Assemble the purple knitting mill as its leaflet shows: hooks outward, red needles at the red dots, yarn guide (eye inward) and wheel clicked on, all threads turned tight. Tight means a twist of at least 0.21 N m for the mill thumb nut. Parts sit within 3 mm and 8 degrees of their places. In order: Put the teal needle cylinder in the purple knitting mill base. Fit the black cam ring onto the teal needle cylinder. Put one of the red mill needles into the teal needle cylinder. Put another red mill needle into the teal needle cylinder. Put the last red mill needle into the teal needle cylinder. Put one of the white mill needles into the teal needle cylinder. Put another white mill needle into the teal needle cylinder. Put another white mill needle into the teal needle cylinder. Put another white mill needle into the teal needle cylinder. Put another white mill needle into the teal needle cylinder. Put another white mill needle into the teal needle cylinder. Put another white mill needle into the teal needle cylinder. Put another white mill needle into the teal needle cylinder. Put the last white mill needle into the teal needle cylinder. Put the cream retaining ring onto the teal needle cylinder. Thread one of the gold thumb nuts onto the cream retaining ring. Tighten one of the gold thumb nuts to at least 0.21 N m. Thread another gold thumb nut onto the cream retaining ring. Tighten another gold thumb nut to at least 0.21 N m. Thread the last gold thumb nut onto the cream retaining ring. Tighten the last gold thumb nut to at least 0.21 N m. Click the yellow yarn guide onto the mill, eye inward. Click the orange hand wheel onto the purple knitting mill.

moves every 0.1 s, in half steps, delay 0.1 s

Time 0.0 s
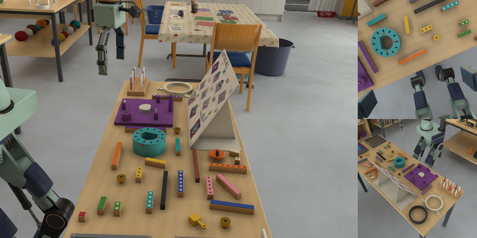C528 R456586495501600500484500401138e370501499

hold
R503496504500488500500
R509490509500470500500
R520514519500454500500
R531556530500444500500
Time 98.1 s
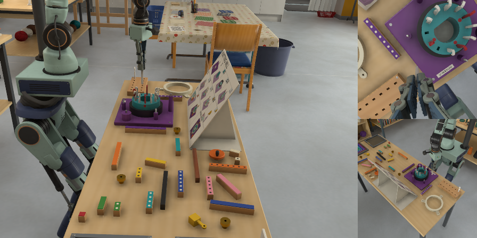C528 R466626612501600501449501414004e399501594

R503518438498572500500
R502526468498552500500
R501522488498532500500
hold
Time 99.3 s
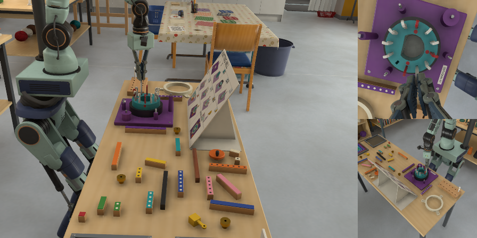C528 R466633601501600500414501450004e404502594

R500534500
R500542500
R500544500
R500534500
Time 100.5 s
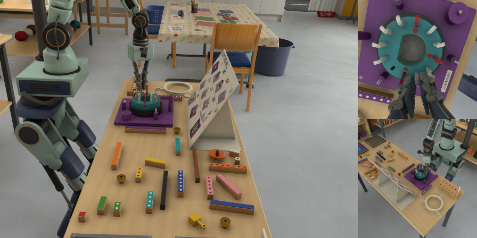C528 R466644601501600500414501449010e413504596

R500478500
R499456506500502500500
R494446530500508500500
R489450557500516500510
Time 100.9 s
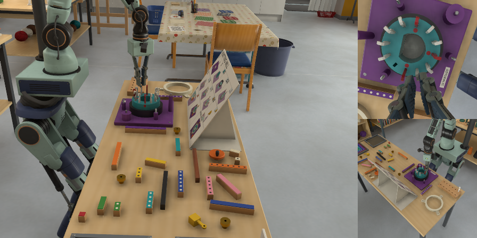C528 R466636603501600500412501452010e406502595

R484470581500518500500
R480494596500518500500
R480508602500518502500
R479510604500518502500
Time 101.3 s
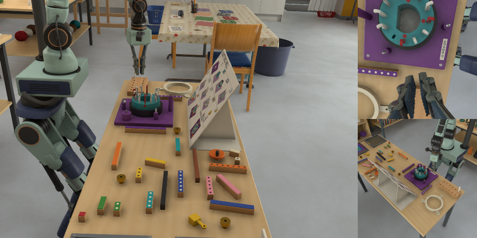C528 R462632623501600499407501464010e403502599

R480510600502516500500
R479510604502516500500
R480510602502518500500
R480512602502518500500
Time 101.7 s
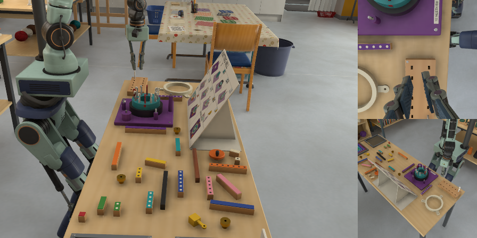C528 R457635645501600499403500477020e408504606

R480510600502516500500
R480510600502516500500
R479512604502518498500
R480518596502518498500
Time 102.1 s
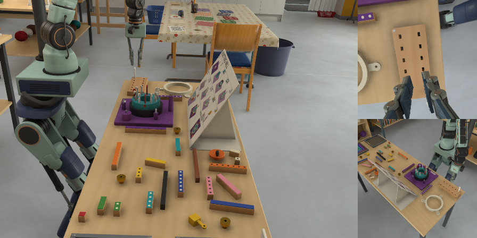C528 R452637671501600500400501491020e412508618

R485538575502516500500
R492556549502514500500
R497558526
R499546508
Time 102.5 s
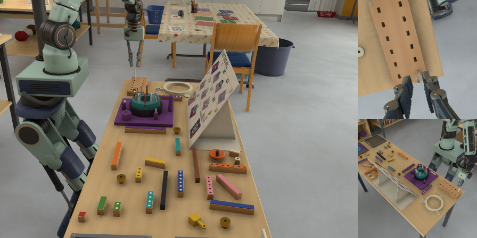C528 R450647680500600499400500499020e417514629

R500526498
R500510498502502500500
hold
hold
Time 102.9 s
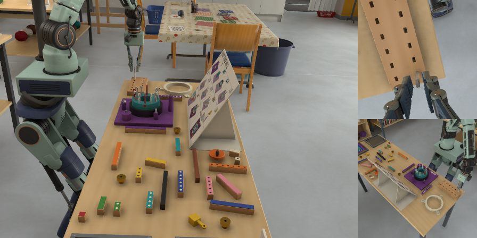C528 R450650680500600501400500500020e418515630

R500500500500498500480
hold
R500500498500500500500
hold
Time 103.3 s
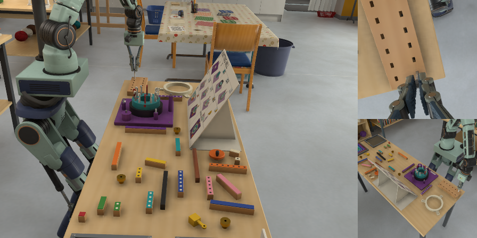C528 R450650680500600501400500499004e418515630

hold
hold
R500488500
R500464500
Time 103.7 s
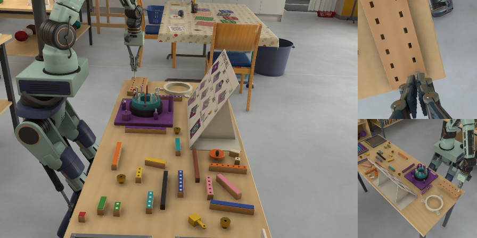C528 R450650680500600501400500500004e418515630

R503446490500482500500
R509438475500452500500
R518444448498430500500
R527458423498418500500
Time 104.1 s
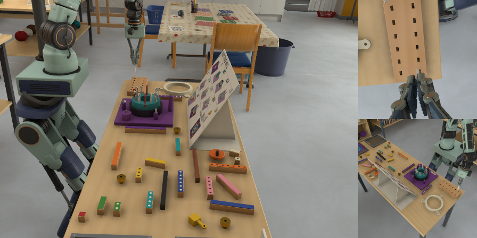C528 R453636672501600501408502462004e414509620

R533474407500416502500
R536482400500416502500
R536484400498416500500
R534484401498418500500
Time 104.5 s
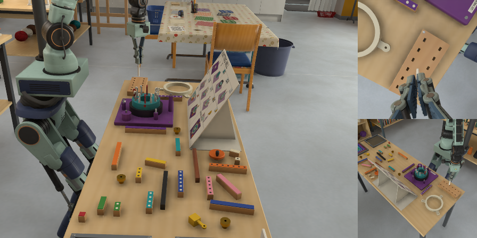C528 R460632653501600501442502419004e411505606

R536484402498418500500
R536484400498416500500
R536484400498416500500
R536484402498418500500
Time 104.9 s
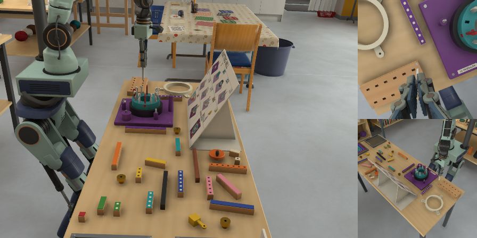C528 R469628629501600501507501400004e408503598

R536484402498418500500
R536486400498416500500
R536492406498416498500
R533504413498414498500
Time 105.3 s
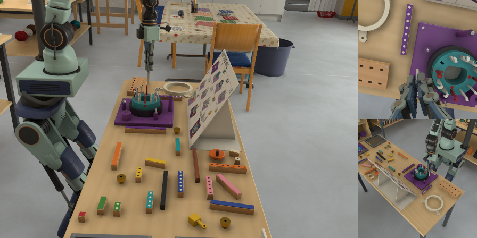C528 R476626610501600501557501418004e408503592

R522518436498426500500
R512528465498444500500
R506524487498466498500
hold
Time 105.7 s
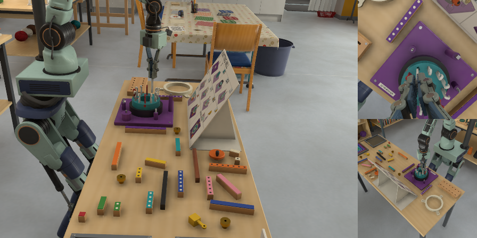C528 R479631600501600500586500450004e413504589

R500502500
hold
hold
R500502502
hold
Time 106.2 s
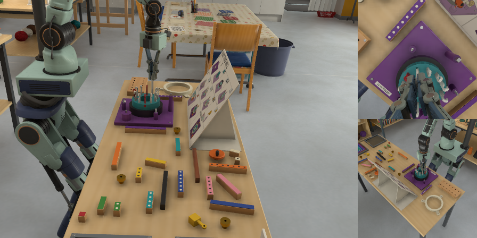C528 R479631601501600500587499450004e413504589

R500504502
R500506502
R500510500
R500516500
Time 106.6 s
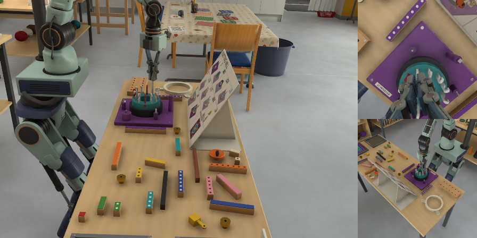C528 R479632601501600500587499450004e414504589

R500530500
R500540500
R500544500
R500540500
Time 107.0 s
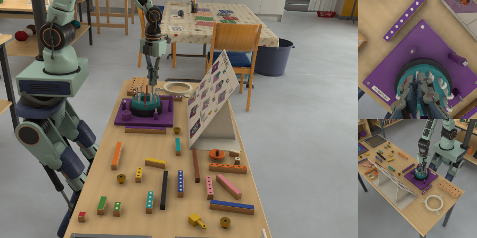C528 R479640601501600500587499450004e420507589

R500524500
R500508500
hold
hold
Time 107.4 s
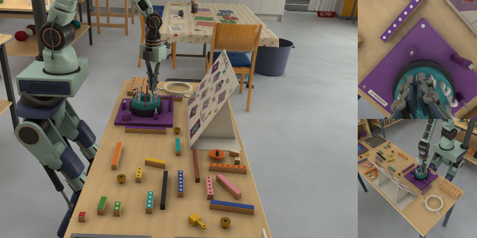C528 R479644601501600500587499450004e422508589

R500500500500500500510
R500500500500500500504
hold
hold
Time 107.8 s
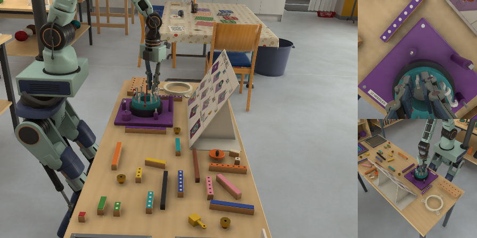C528 R479644601501600500587499450016e422508589

hold
hold
hold
hold
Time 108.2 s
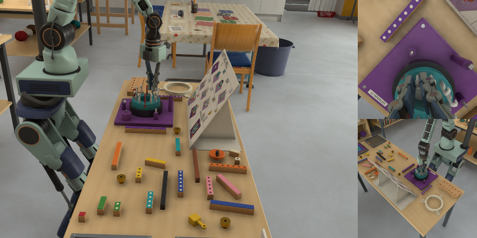C528 R479644601501600500587499450010e422508589

R500496500
R500478500
R502458504500504500500
R507456529500522500500
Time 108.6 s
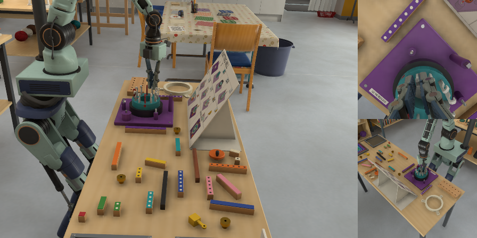C528 R479637602501600500585499447010e418506589

R515470556500540502540
R525498580500544502540
R527526592500544500540
R527540596500542500540
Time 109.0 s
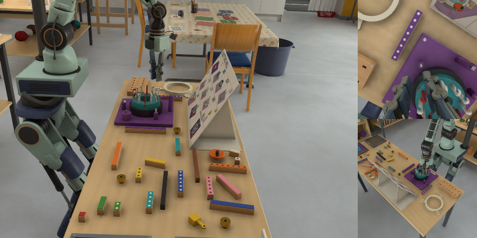C528 R484638617501600500567499425035e423508595

R527542594500540500540
R527542594500540498540
R527542596502540498540
R527542596502540498540
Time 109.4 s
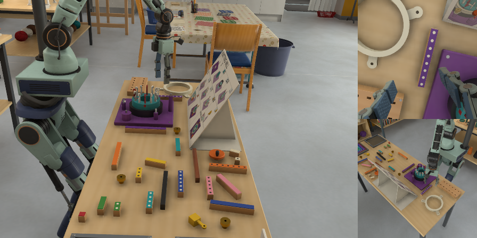C528 R489647638500600500541500409092e434516607

R527544592502540498540
R526550588500542498531
R523552577500540498500
R516552554502534498500
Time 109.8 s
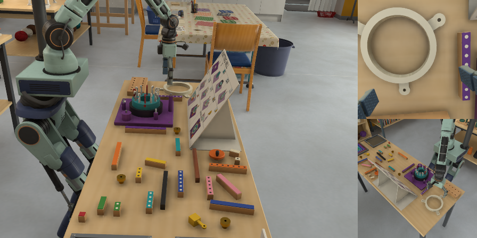C528 R495657657500600500512500401137e442527622

R509546527502524498500
R503528508502512498500
hold
hold
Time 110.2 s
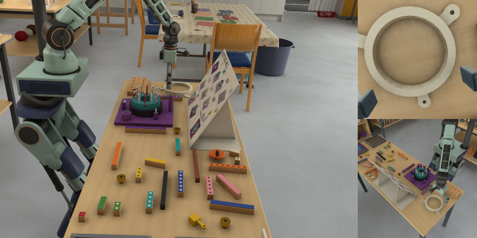C528 R496664660500600500500500400137e444531626

R500500500
R500502500500500500500
R500514500
R502526500
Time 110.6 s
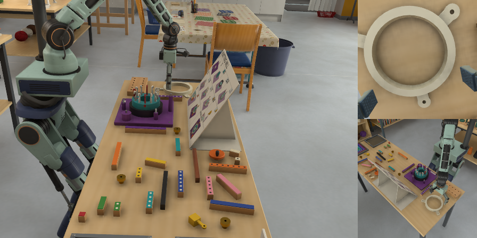C528 R495665660501600501500501400137e445532626

R504534498
R506532499
R512520499
R516508500
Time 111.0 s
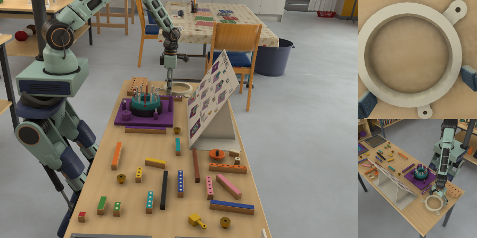C528 R498671660500600500500500400138e448536628

R510502499
R504500500
hold
R500500500500500500490
hold
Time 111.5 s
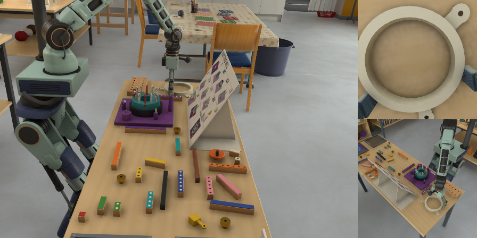C528 R499671660500600500500500400138e449537627

hold
R500500500
hold
hold
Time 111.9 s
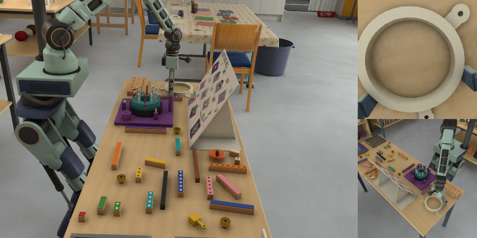C528 R499671660501600500500500400136e449537627

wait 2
R500476500
R498452496
R485432472
R472428446
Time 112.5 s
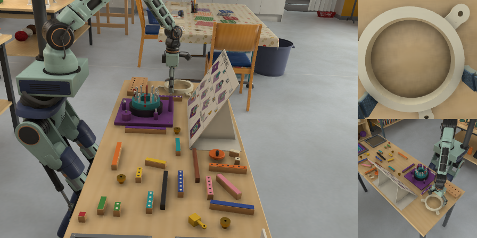C528 R498664659501600500500500400136e445531624

R463432427
R458444416
R456452412
R456454410
